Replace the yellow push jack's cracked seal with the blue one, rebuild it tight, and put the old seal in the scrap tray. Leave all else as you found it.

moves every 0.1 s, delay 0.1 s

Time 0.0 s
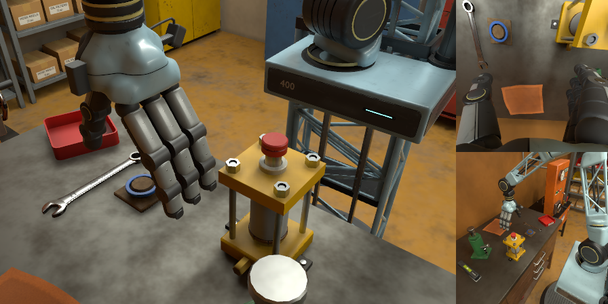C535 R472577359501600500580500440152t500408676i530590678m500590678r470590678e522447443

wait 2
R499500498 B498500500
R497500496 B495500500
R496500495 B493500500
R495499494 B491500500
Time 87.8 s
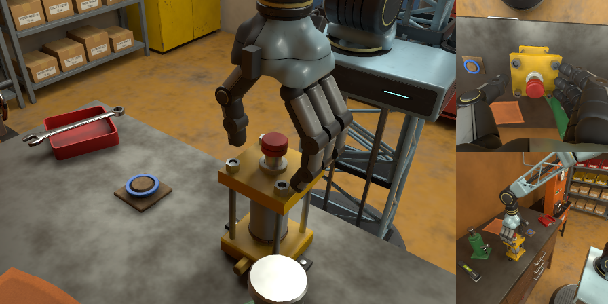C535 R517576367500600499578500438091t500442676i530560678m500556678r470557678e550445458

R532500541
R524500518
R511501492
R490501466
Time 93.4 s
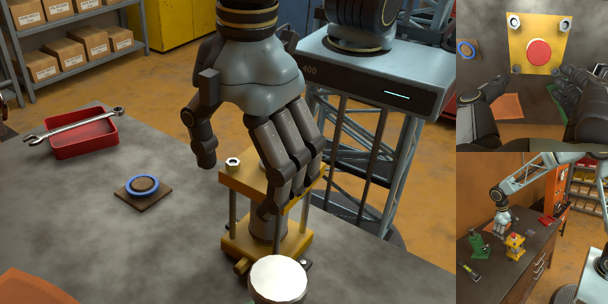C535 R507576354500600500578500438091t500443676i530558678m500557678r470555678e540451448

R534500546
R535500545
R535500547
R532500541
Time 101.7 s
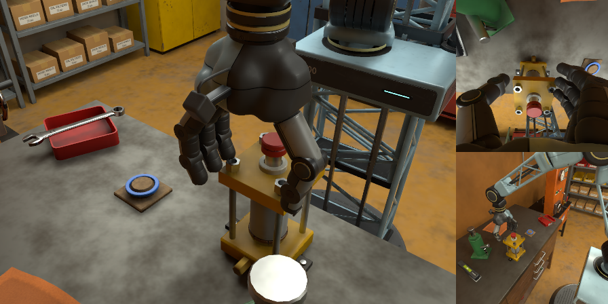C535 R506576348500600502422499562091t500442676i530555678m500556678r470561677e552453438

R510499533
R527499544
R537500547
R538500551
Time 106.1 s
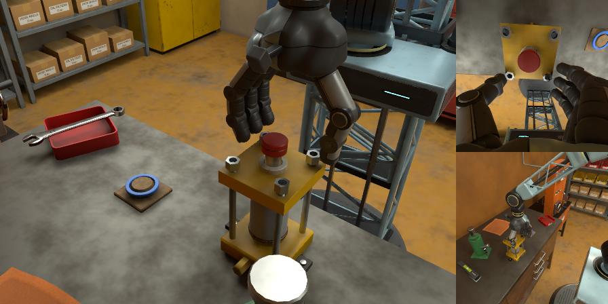C535 R524576375499600499422500562093t500439676i530555678m500555678r470555678e564442463

R503501483
R481500466t500501500
R467500457i500498500
R466501454i500494500e476514460
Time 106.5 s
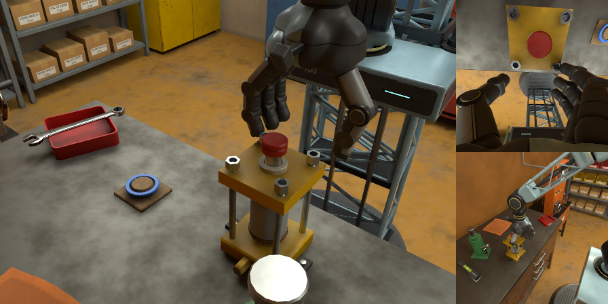C535 R526576373499600500422500562090t500442676i530560678m500555678r470555678e564442462

R466500454i500498500
R467500458
R479500470r500495500
Rr500498500
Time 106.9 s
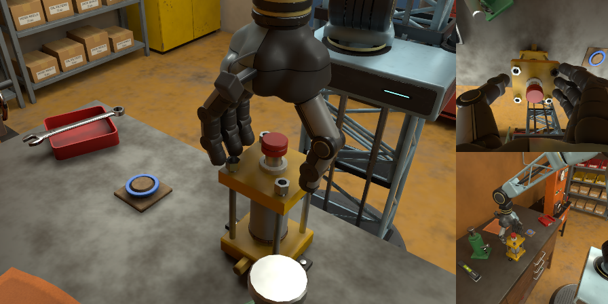C535 R513576356500600501422500562092t500443676i530557678m500557678r470557678e555448446

hold
Rm500491500
R498500496m500490500
R488499482m500489501
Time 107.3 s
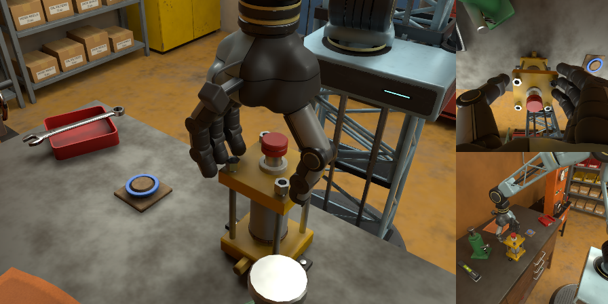C535 R511576353500600501421500562096t500443676i530555678m500562678r470556678e553449444

R477499471m500489501
R478501485
R489501509m500501500
R510499534m500504500
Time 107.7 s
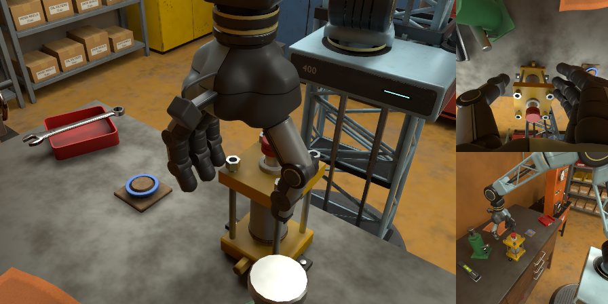C535 R504576346500600501421500562085t500443676i530555678m500551678r470558678e550453438

R527498544
R537500546
R538500551
R537499549
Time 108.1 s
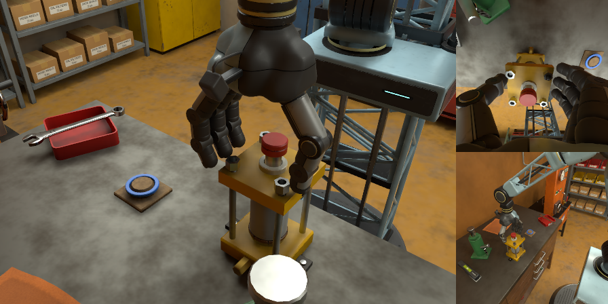C535 R512576361500600500421500562091t500440676i530555678m500555678r470556678e556446450

R537500544t500501500
R534502533
R525500511
R503501483
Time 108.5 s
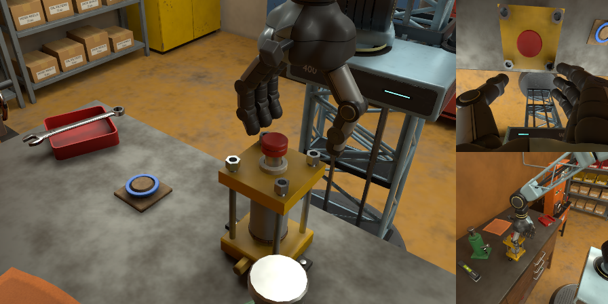C535 R527576379499600499422500562091t500441676i530555678m500555678r470556678e565441466

R481500466
R467500457i500497500
R465501454i500494501
R466500454
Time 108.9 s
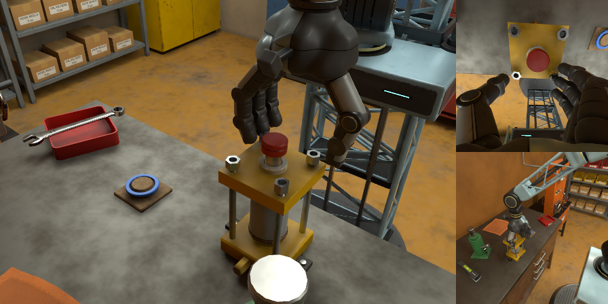C535 R523576369500600501422500562096t500442676i530557678m500561678r470556678e561443458

R465499455i500500501
R466499454i500494500
R468500459
R477501483i500499500m500495500
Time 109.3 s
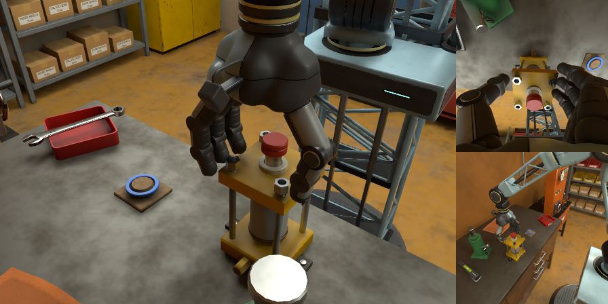C535 R509576351500600501422500562094t500442676i530556679m500560678r470556678e553450442

R490500509r500493500
R510499534
R527498544m500500499r500499500
R536500547m500501500
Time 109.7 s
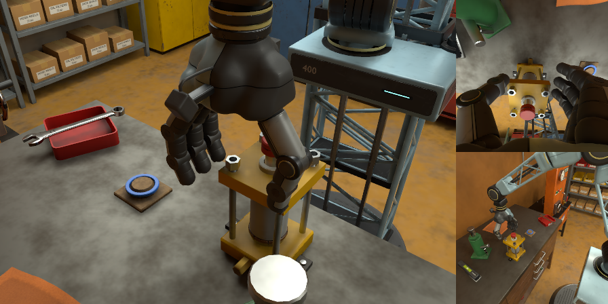C535 R505576352500600500421500562090t500442676i530555678m500555678r470555678e552451442

R537501551m500501500
R537499549
R537500544
R534501532
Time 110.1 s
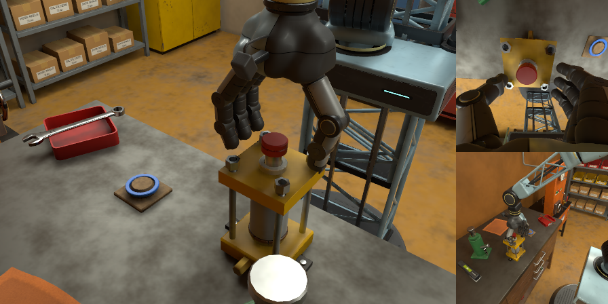C535 R520576370499600499422500562096t500437676i530555678m500556678r470555678e561443459

R525499510
R504500483
R481501466
R467500457
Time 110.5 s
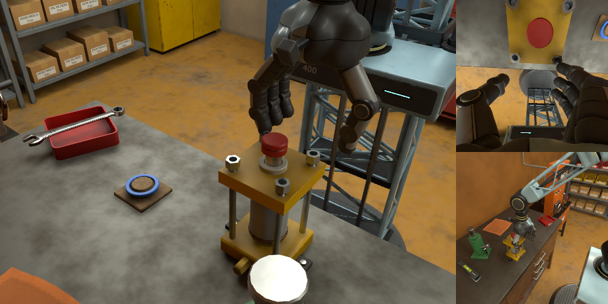C535 R529576377499600500421500562091t500442676i530558678m500556678r470555678e565441465

R465501454i500494499e475515461
R467499454m500494500
R465499455i500499500m500497500
R466500453m500499500
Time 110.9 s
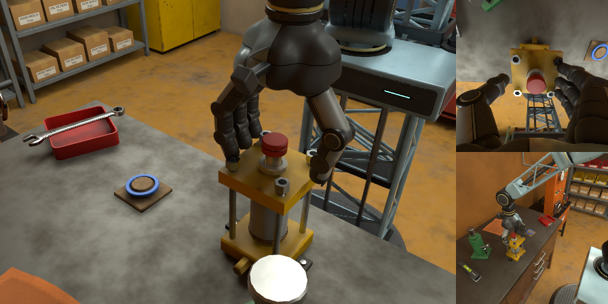C535 R516576361500600501422499563091t500442676i530560678m500556678r470559678e556447450

R468501459
R477500483m500495500
R490500509i500501500
R510499534i500501500
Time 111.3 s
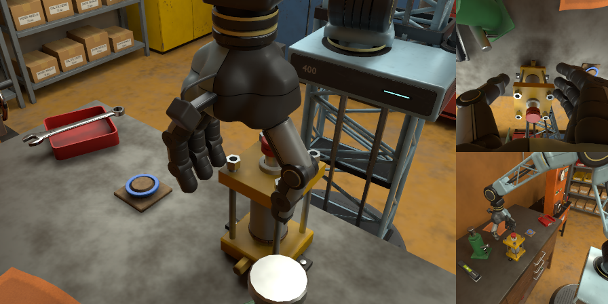C535 R504576346500600501421500562091t500442676i530555678m500556678r470557678e549453438

R527499544
R536499547
R537500551
R536499549
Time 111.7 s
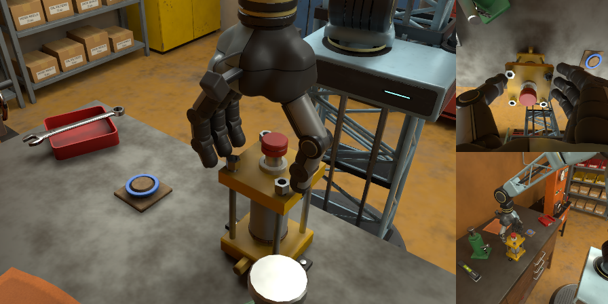C535 R512576361500600500421500562092t500440676i530555678m500555678r470555678e556447451

R537500544
R534501531
R525500510
R503501483
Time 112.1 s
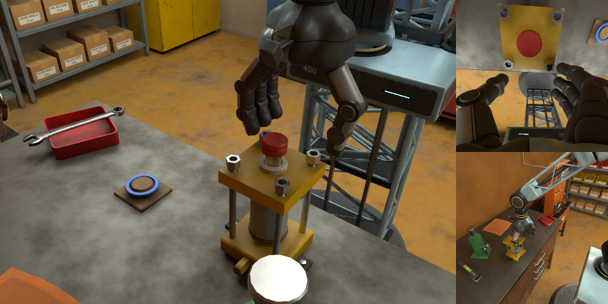C535 R527576379499600499421500562091t500441676i530555678m500555678r470555678e565441467

R481501466
R467500457i500497500
R466500456i500495500
R467500456
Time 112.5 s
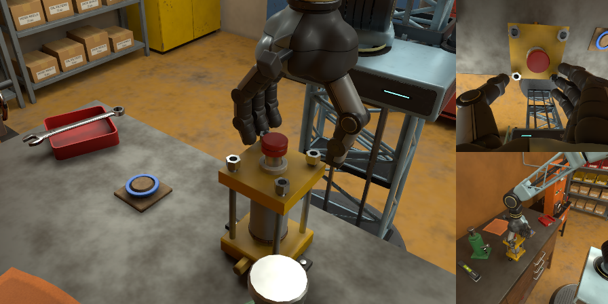C535 R522576369500600501422499562095t500442676i530557678m500560678r470555678e561444458

R466500456
R466500454
R468499457
R477493470
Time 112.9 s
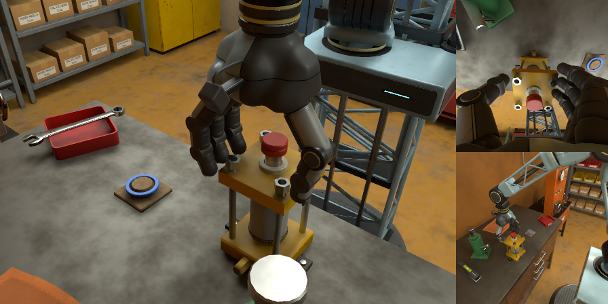C535 R509576351500600501422500562094t500442676i530556678m500559678r470556678e553451442

R489485484
R498478498
R503476505
R504481506
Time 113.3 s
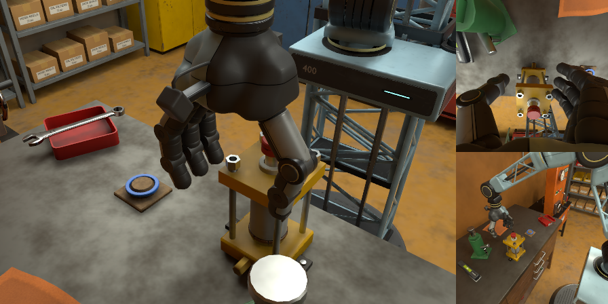C535 R503571343500600501421500562090t500442676i530555678m500555678r470556678e550453437

R504486505
R501492503
R500497500
hold
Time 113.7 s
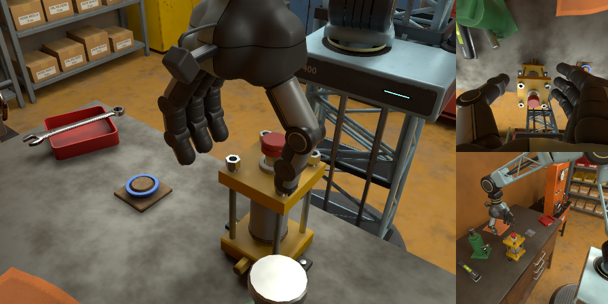C535 R505565345500600500421500562090t500442676i530555678m500555678r470555678e552451441

hold
hold
Rt500498501i500504501m500502501r500504501
Rt500490503i500516500m500510502r500516500
Rt500478503i500545494m500523502r500545494
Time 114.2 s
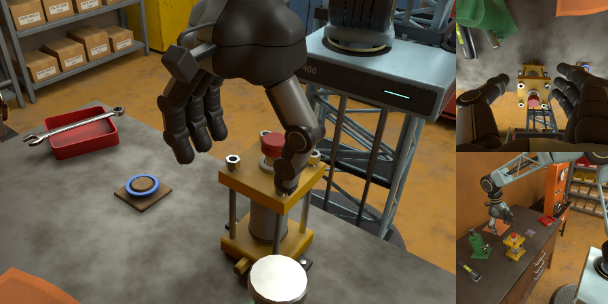C535 R505564345500600500421500562093t500441676i530558679m500557678r470558678e552451441

Rt500470500i500554486m500529500r500551488
Rt500479499i500541485m500524498r500541485
Ri500523487r500523487
Rt500492498i500512491r500513491
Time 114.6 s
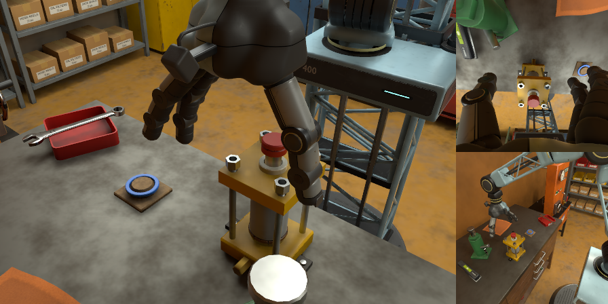C535 R505564345500600500421500562151t500413678i530612666m500588679r470611667e552451441

Rt500495498i500509493r500509494
Ri500507495r500507495
R500500501500499500500t500502499m500497500
Rt500506500m500493500
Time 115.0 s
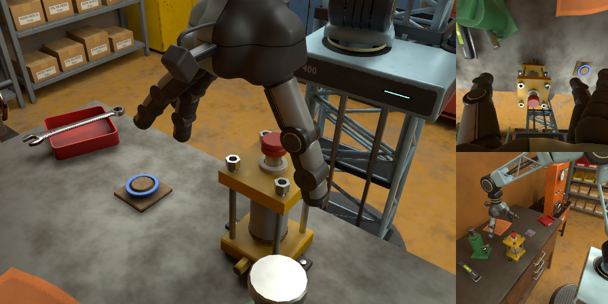C535 R505564345500600500421500562152t500408676i530624657m500590678r470624658e552451441

R501500502500498500500t500509500m500491500
R501500503500497500500t500510499m500490499
R501500504500496500500t500509499m500490499
R501500504500496500500t500508499m500490499
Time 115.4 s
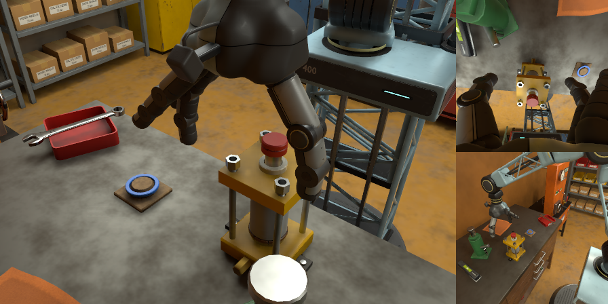C535 R505565346500600500419500559136t500419676i530625657m500578678r470625657e552451442

R501501505500495501500t500507500m500490500
R501501506500494501500t500507500m500490500
R502501507500494500500t500507500m500489500
R502501508501494500500t500507499m500489500
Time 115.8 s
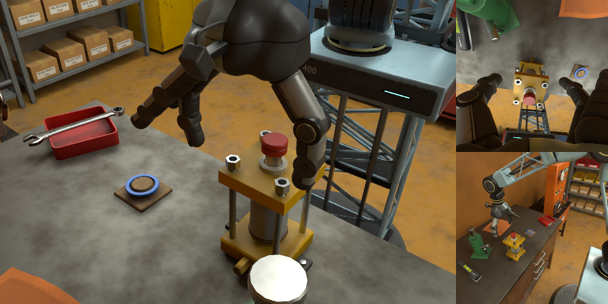C535 R505565348499600500415499552114t500428676i530625657m500565678r470625657e552450443

R503501509501494500500t500508500m500489501
R504501510500493501500t500508500m500488501
R504502511500492501500t500509500m500488498
R504502512500492500500t500509500m500488493
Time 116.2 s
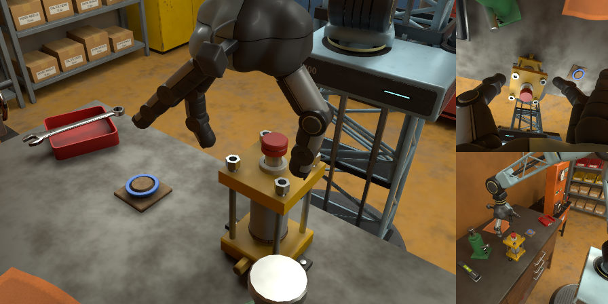C535 R507565352498600500410498544092t500436676i530625657m500551678r470625657e553449446

R504503512501492500500t500509500m500489488
R503502514501492501500t500509500m500490485
R504502515500491501500t500509500m500491489
R505503515500491500500t500510496m500491494
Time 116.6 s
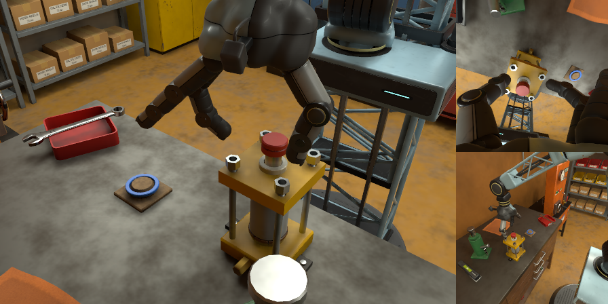C535 R508566357498600501406497533066t500446676i530625657m500535664r470625657e554447450

R504504515500490500500t500511490m500490498
R504503515501490501500t500511485m500494499
R505504516501491501500t500510485m500495499
R505503514500491501500t500510491m500497500
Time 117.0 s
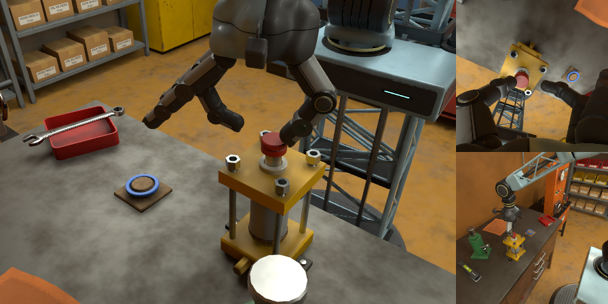C535 R510568363497600501402497519043t500460665i530625657m500526660r470625657e556445455

R504504514500492501500t500505501i500499501m500496499
R503504513501492501500t500505505i500496504m500487494r500497502
R503504512501493500500t500513502i500493506m500477487r500494505
R503504510500493500500t500521491i500491507m500471482r500493506
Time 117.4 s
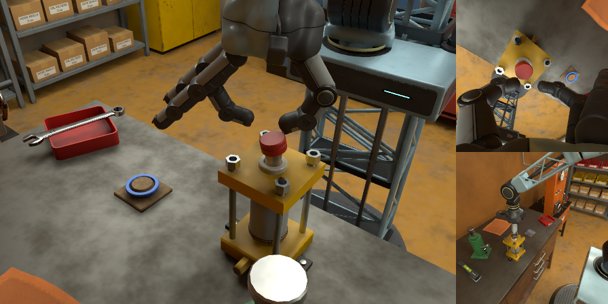C535 R512570369495600501400495508027t500467662i530623659m500517657r470622659e558444459

R503504510500493500500t500506495i500504496m500511506r500504497
R503504509500494501500i500510491
R502504507500495501500
R502503506500495500500
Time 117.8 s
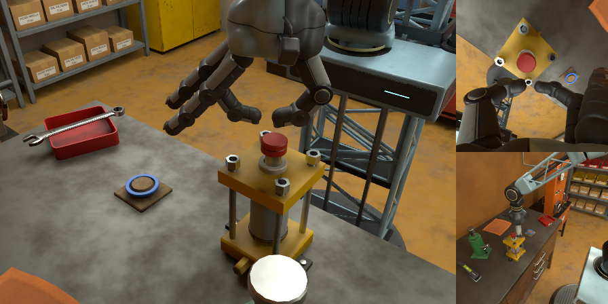C535 R513571372495600500400495499018t500477658i530620661m500518658r470624658e559443462

R502504506500495500500
R501504505500496500500t500499500
R501503503500496500500
R501503502500497500500
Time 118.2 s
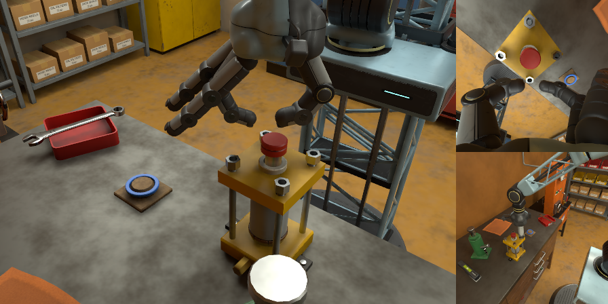C535 R514573375495600499400495492025t500475657i530623659m500523660r470625657e560442463

R501503502500497500500
R501502503
R500501502500498501500
R500502501
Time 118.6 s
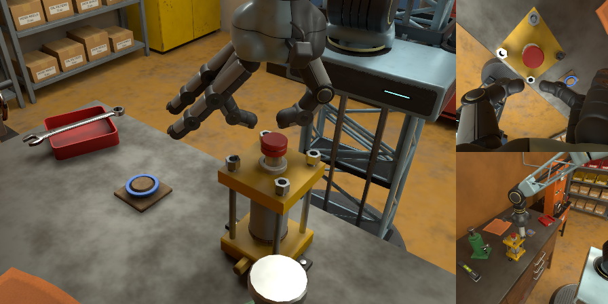C535 R514574375495600499401495489026t500474658i530623659m500523660r470625657e560442464

R500501501500499500500
R500501501
R500500501500499500500
R500501500
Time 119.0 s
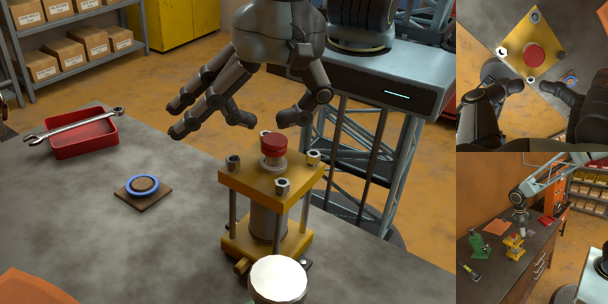C535 R514574376494600499401494487026t500474658i530623659m500523660r470625657e560442464

hold
hold
hold
R500500501
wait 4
R500506500500501500500
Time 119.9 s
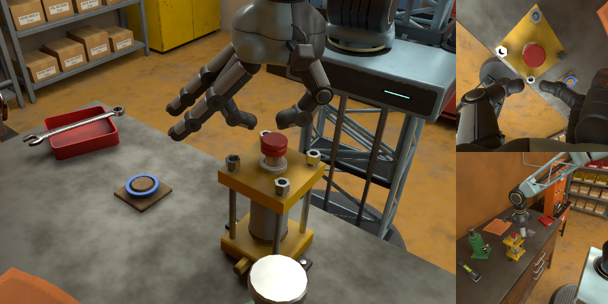C535 R514575376494600499401494486026t500474658i530623659m500523660r470625657e560442464

R501512501
R501514501500501500500
R501511501500501500500
R500508500
